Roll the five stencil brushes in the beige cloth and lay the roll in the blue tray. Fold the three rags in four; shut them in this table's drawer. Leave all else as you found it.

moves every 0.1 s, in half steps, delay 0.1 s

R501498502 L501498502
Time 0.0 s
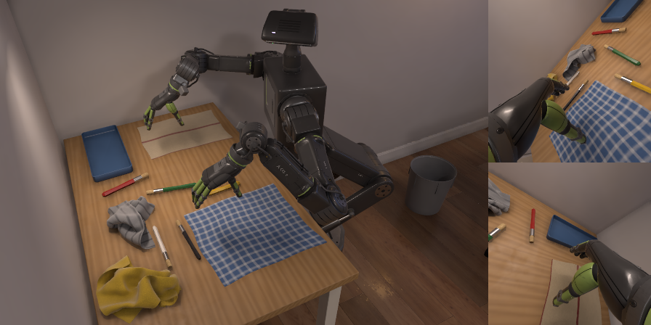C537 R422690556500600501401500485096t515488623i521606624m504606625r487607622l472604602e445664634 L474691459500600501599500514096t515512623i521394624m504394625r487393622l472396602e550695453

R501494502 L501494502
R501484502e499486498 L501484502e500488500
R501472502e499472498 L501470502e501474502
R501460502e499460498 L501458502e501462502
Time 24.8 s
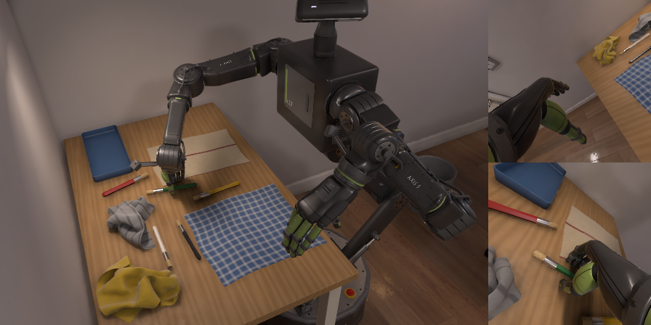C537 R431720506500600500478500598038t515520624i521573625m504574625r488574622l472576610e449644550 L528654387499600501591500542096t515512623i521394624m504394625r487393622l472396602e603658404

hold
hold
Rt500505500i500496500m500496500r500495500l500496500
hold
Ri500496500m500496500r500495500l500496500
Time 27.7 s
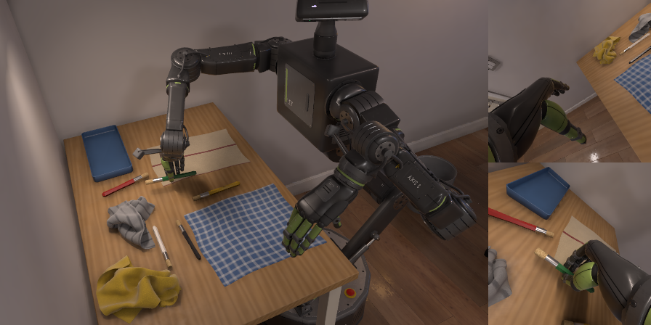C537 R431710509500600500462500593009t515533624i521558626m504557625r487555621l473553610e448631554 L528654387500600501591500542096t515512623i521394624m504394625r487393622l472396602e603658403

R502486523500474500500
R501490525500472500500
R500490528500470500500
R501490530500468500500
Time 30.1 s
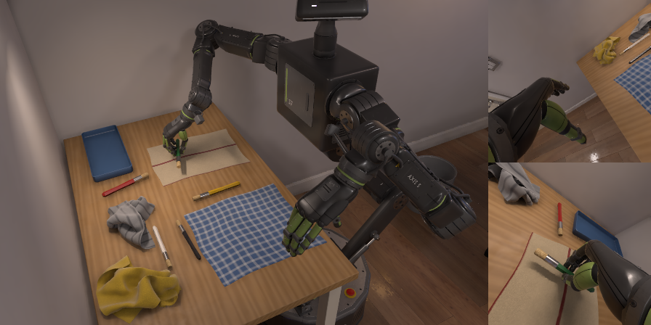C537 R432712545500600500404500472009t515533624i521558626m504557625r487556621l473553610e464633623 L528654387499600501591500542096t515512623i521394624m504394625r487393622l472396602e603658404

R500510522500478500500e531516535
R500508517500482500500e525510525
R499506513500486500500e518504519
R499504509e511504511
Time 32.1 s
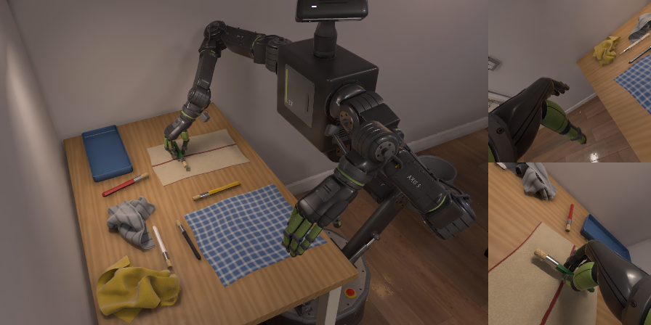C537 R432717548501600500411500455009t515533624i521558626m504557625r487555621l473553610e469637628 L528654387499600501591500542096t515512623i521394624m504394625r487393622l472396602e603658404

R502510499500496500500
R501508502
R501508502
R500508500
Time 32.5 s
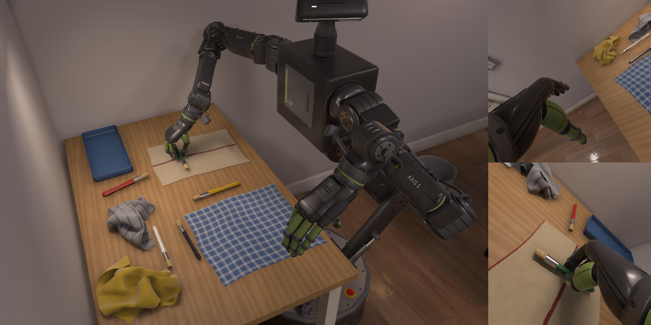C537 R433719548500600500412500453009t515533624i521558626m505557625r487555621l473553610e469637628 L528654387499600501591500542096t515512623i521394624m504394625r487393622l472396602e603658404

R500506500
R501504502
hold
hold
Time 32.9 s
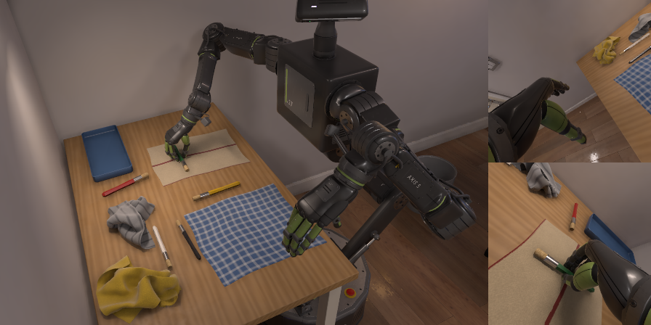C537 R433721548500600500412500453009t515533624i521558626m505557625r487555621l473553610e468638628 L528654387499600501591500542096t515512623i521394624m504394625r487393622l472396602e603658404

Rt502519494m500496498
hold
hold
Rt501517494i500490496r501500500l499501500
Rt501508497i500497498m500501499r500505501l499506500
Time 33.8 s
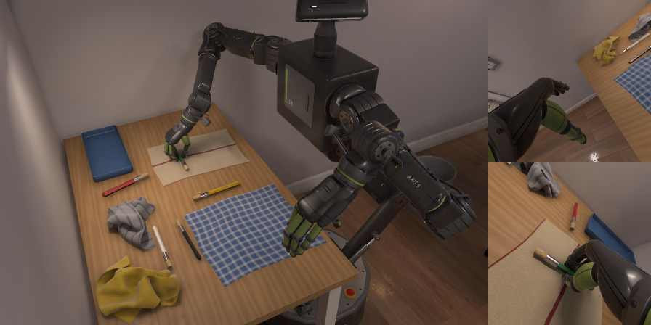C537 R433721548500600500412500453016t515532624i521563625m504563625r487560621l472563610e469638628 L528654387499600501591500542096t515512623i521394624m504394625r487393622l472396602e603658404

Rt500497500m500502500
hold
Rt500501500i500499500
hold
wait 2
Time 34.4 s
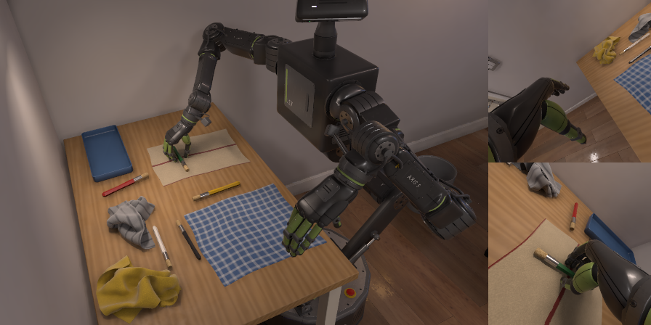C537 R433721548500600500412500453026t515526624i521567625m504568625r487568622l473570610e468638628 L528654387499600501591500542096t515512623i521394624m504394625r487393622l472396602e603658404

R497468499t500495500i500506500m500505500r500505500l500505500
R497438497500502500500t500493500i500507500m500507500r500507500l500507500
R496440495500506500500
R493462492500510500500
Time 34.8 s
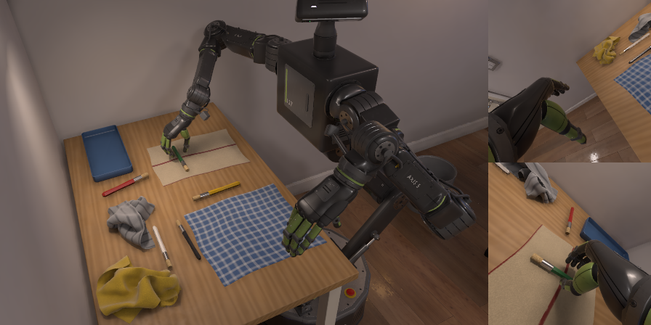C537 R432713548500600500411500454036t515522624i521573625m504573625r487573622l473575610e470636629 L528654387499600501591500542096t515512623i521394624m504394625r487393622l472396602e603658404

R484476487500514500500
R481480484500520500500
R475484480500524500500
R471484475500528500500
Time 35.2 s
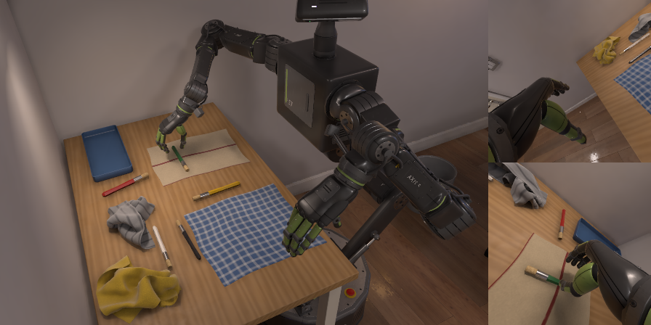C537 R429708545500600500406500465039t515520624i521574625m504575625r487575622l473577610e467634626 L528654387499600501591500542096t515512623i521394624m504394625r487393622l472396602e603658404

R468488474500532500500e460490447
R465488471500534500500e459486445
R464488469500536500500
R464490467498538501500
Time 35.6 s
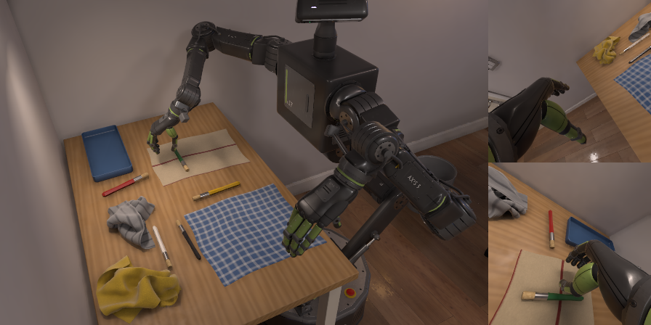C537 R421705539500600500401500489039t515520624i521574625m504575625r487575622l473577610e459632616 L528654387499600501591500542096t515512623i521394624m504394625r487393622l472396602e603658403

R462494468500538500500
R462492468500538500500
R462494468500538500500
R462496470500536500500
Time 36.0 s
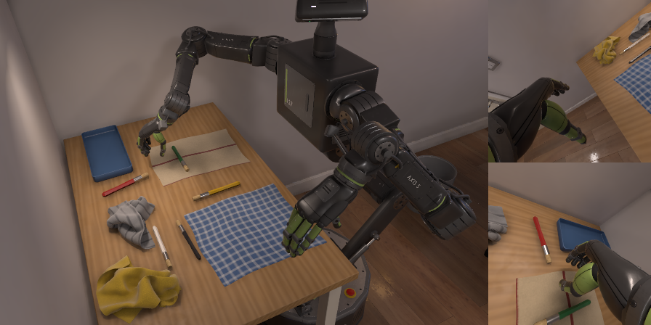C537 R413704531500600500401500517039t515520624i521574625m504575625r487575622l473577610e452632602 L528654387500600501591500542096t515512623i521394624m504394625r487393622l472396602e603658404

R462498470500534500500
R465502471500534500500
R464506467500536500500
R460510464499536503500
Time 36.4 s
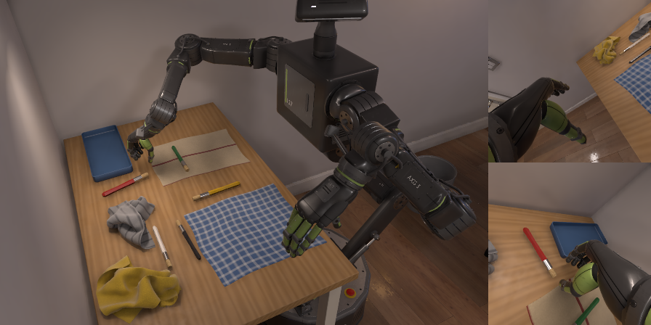C537 R404704523501600500411501545039t515520624i521574625m504575625r487575622l473577610e446634583 L528654387500600501591500542096t515512623i521394624m504394625r487393622l472396602e603658404

R458516465499536503500
R457518467500538500500
R460518468500536500500
R465516471501530502500
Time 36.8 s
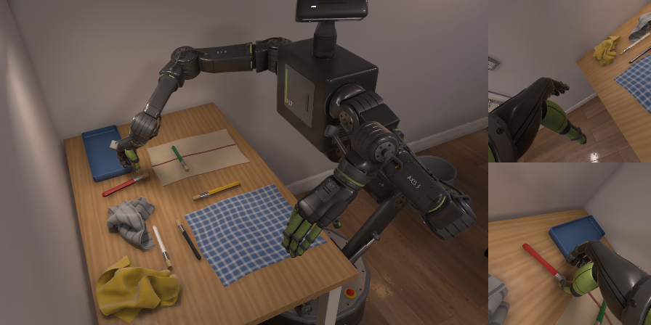C537 R395708515501600500427501568039t515520624i521574625m504575625r487575622l473577610e446639565 L528654387500600501591500542096t515512623i521394624m504394625r487393622l472396602e603658404

R472514479501524502500
R480510486498518501500
R489504494
hold
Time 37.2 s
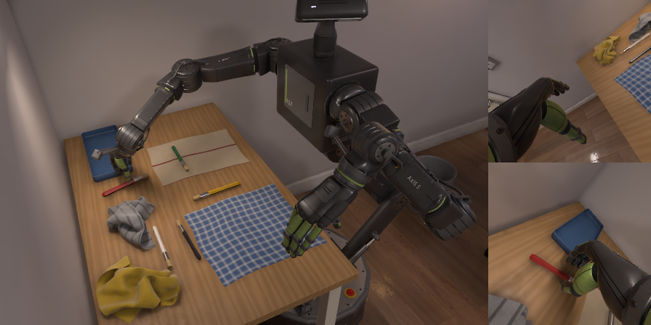C537 R390711511500600499436501577039t515520624i521574625m504575625r487575622l473577610e448643554 L528654387500600501591500542096t515512623i521394624m504394625r487393622l472396602e603658404

R501498504501500502500
hold
hold
hold
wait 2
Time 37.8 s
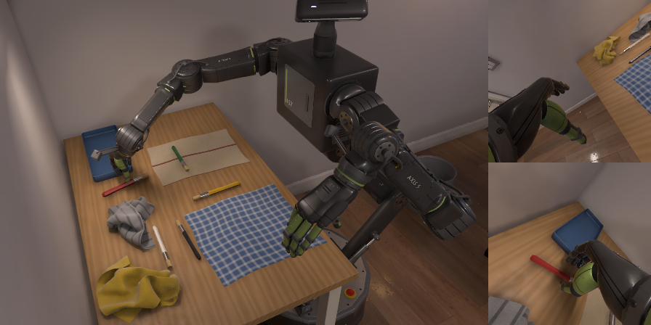C537 R390711511500600500436500577039t515520624i521574625m504575625r487575622l473577610e448643554 L528654387499600501591500542096t515512623i521394624m504394625r487393622l472396602e603658404

R501498504
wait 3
R501500504
R501504504
R501508504
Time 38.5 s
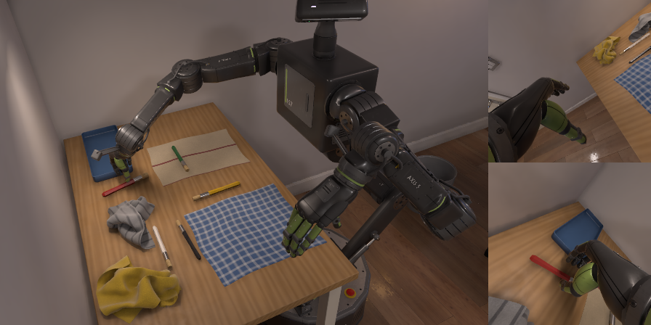C537 R390711511500600500436500577039t515520624i521574625m504575625r487575622l473577610e448643554 L528654387499600501591500542096t515512623i521394624m504394625r487393622l472396602e603658404

R501510504
R500510504
R500510504
R501510504
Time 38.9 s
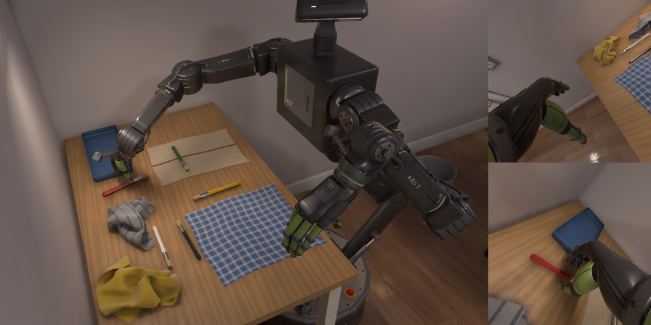C537 R390713512500600500436500577039t515520624i521574625m504575625r487575622l473577610e448644554 L528654387499600501591500542096t515512623i521394624m504394625r487393622l472396602e603658404

R501510504
R501508504
R501508504
R501510504
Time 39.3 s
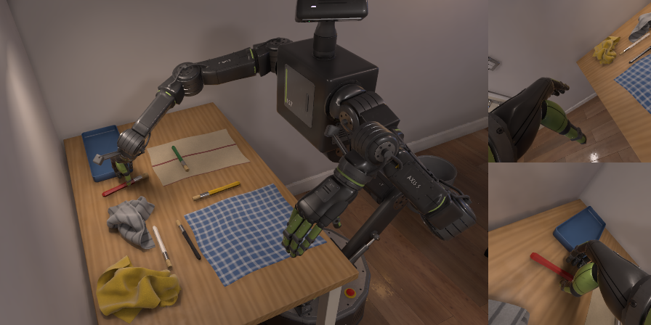C537 R390716512500600500436500577039t515520624i521574625m504575625r487575622l473577610e448645554 L528654387499600501591500542096t515512623i521394624m504394625r487393622l472396602e603658404

R501510504
R501510504
R501510502
R501510502
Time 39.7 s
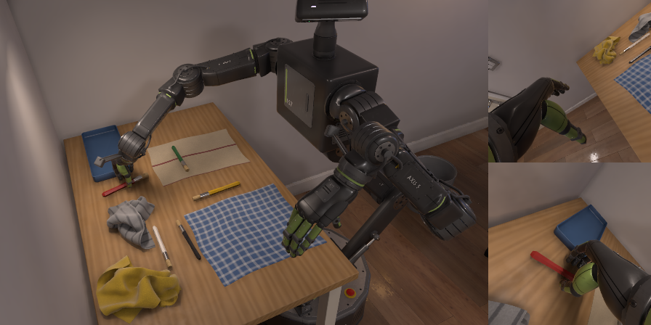C537 R390719512500600500436500577039t515520624i521574625m504575625r487575622l473577610e449647554 L528654387499600501591500542096t515512623i521394624m504394625r487393622l472396602e603658404

R501506502
R501504504
R501502504
hold
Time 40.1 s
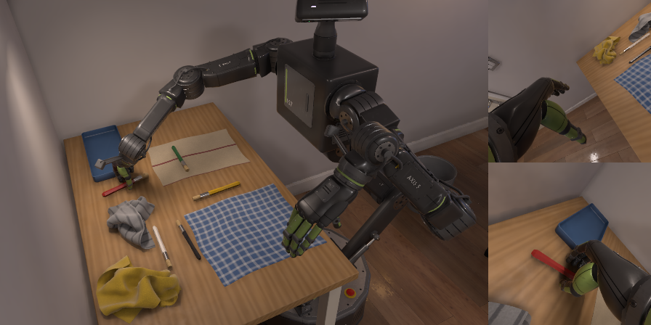C537 R390720512500600500436500577039t515520624i521574625m504575625r487575622l473577610e449648553 L528654387499600501591500542096t515512623i521394624m504394625r487393622l472396602e603658404

hold
Rt500502500i500499500m500499500r500499500l500501500
Rt500505500i500495500m500496500r500495500l500497500
Rt500505500
Rt500505500i500495500m500496500r500495500
Rt500504500i500495500m500496500r500495500l500497499
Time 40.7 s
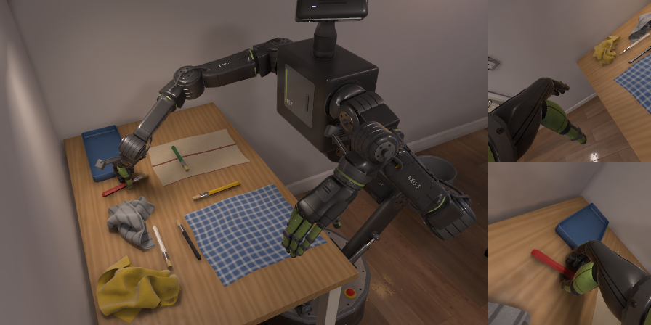C537 R390721513500600500436500577031t515524624i521570625m504571625r487571622l473574610e449648553 L528654387499600501591500542096t515512623i521394624m504394625r487393622l472396602e603658404

Rt500503500i500495500m500496500r500495500l500497499
Rt500503500i500495500m500496500r500495500l500496500
Rt500504500i500495500m500496500r500495500l500495500
Ri500495500m500496500r500495500l500495500
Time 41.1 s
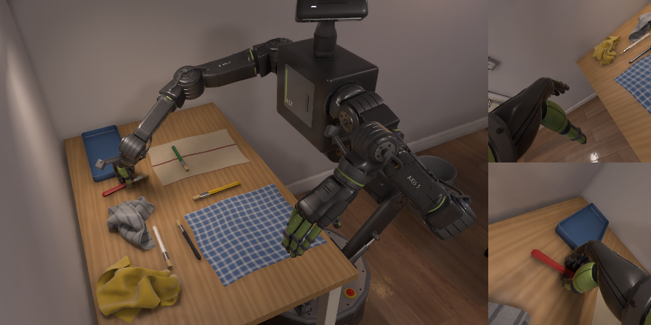C537 R390721513500600500436500577022t515528624i521564625m504566625r487565622l473571609e449648553 L528654387499600501591500542096t515512623i521394624m504394625r487393622l472396602e603658404

Rt500504500i500495500m500496500r500495500l500495500
Rt500504500i500495500m500496500r500495500l500495500
Rt500501500i500499500m500496500r500495500l500495500
Rt500499500m500496500r500499500l500495500
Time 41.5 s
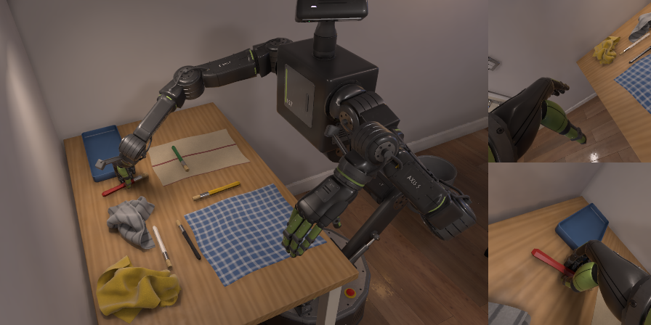C537 R390721513500600500436500577015t515530625i521559626m504562625r487559622l472564609e449648553 L528654387499600501591500542096t515512623i521394624m504394625r487393622l472396602e603658404

Rm500496500r500501500l500495500
Rm500495500l500495500
Rt500503500i500499500m499500500r500499500l500495500
Rt500510498i500496499m500500499r500498499
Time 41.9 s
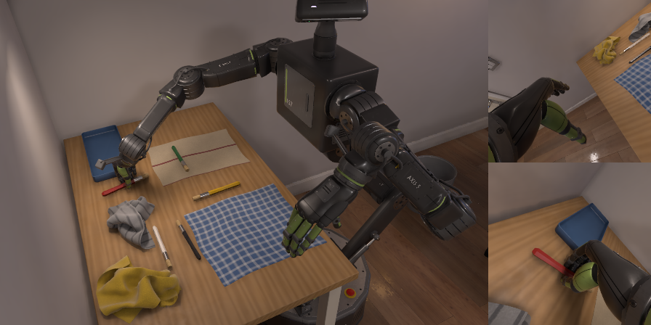C537 R390721513500600500436500577015t515528625i521560626m504558626r487560622l472558609e449648553 L528654387499600501591500542096t515512623i521394624m504394625r487393622l472396602e603658404

Rt501517495i499492497m500499498
Rt501519494i499490497m500496498r500497499
Rt501517494m500495498r500498499
R503478503499496498500i500489496m500494498
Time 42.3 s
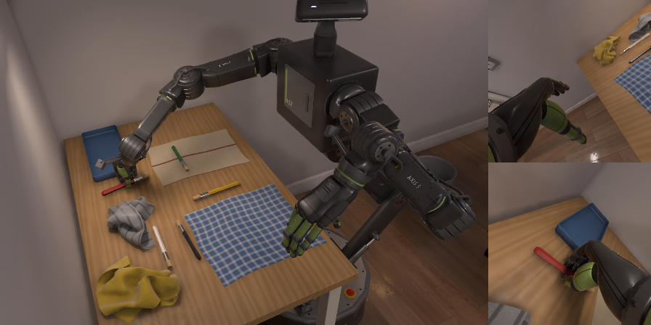C537 R390721513500600500436500577012t516532624i521559626m504559625r487558621l472555609e449648553 L528654387499600501591500542096t515512623i521394624m504394625r487393622l472396602e603658404

R506446504499494498500t501516495
R509436507500490500500
R515454511500486500500
R522472517500482500500
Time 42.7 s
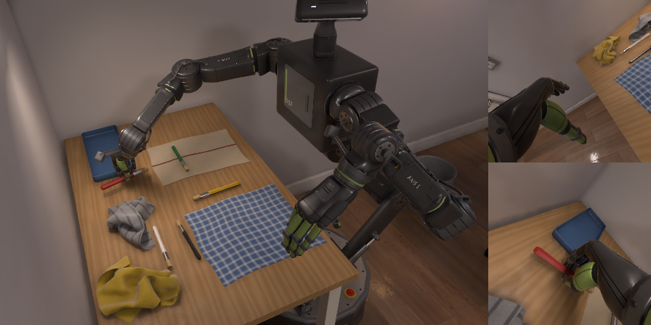C537 R391712513500600500433500574011t516532624i522558625m504558625r487557621l472555609e447642558 L528654387500600501591500542096t515512623i521394624m504394625r487393622l472396602e603658404

R526480522500478500500
R534484527500472500500
R541484533500470500500
R547486538500468500500
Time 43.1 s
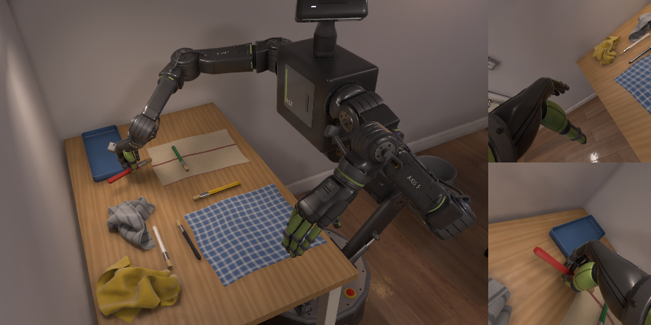C537 R397708517500600500421500562011t516532624i522558625m504558625r487557621l472555609e446637570 L528654387499600501591500542096t515512623i521394624m504394625r487393622l472396602e603658404

R549486537499466498500
R549490539499466498500
R548492539500466500500
R547494538500466500500
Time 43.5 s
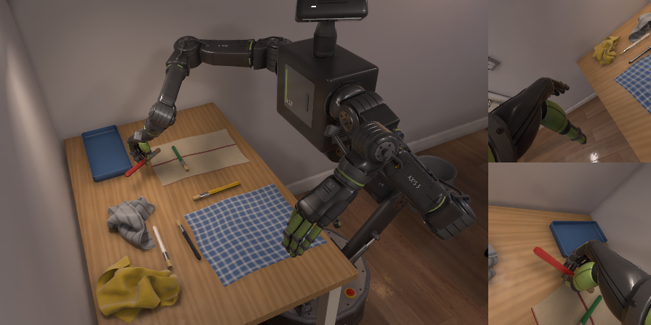C537 R407705525500600500409500541011t516532624i522558625m504558625r487557621l472555609e447634587 L528654387499600501591500542096t515512623i521394624m504394625r487393622l472396602e603658404

R544494536499466498500
R542498535499466498500
R539502534500468500500
R538506537500466500500
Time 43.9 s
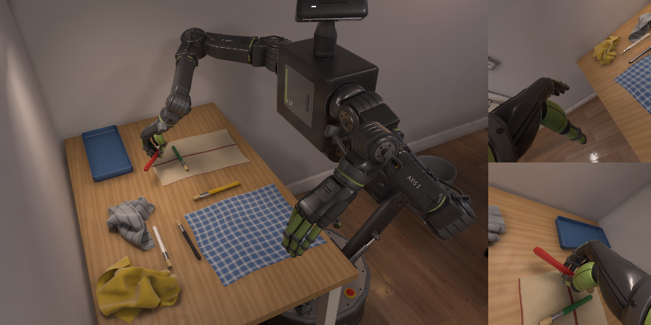C537 R417705532500600500401500516011t516532624i522558625m504558625r487557621l472555609e451632602 L528654387499600501591500542096t515512623i521394624m504394625r487393622l472396602e603658404

R541508538500464500500e534496566
R541510538500464500500
R540514536500464500500
R540516536499464498500
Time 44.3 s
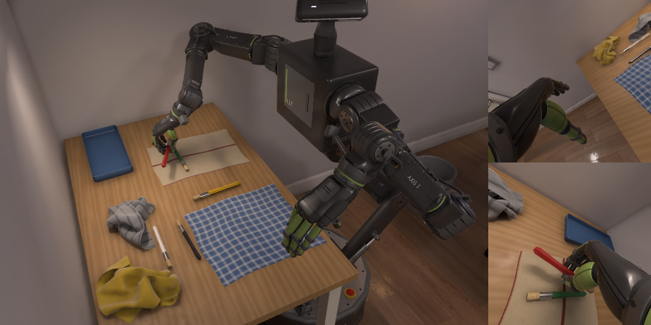C537 R426707541500600500401500487011t516532624i522558625m504558625r487557621l472555609e461633618 L528654387499600501591500542096t515512623i521394624m504394625r487393622l472396602e603658404

R537518535499466498500
R534516532500468500500
R530514527500472500500
R524512523498478501500t500517495r501500500
